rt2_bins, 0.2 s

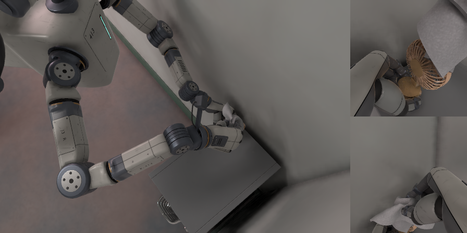R 533 -203 203, 22 67 -71, 95 -31 -1, 0, tips 11 38 125, 16 55 126, 6 45 63, -11 43 56, -22 42 51. L 548 -165 15, 34 -69 -63, -92 -39 -7, 21, tips 17 -22 124, 15 -72 125, 6 -45 63, -10 -43 56, -22 -41 51. Camera 440 -467 855, -12 38 -92, 99 13 -7

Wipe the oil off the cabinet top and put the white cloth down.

0 128 128 128 128 128 128 255 128 128 128 128 128 128 128 128 128 128 128 128 128 128 128 128 128 128 128 128 128 238 128 128 128 128 128 128 128 128 128 128 128 128 128 128 128
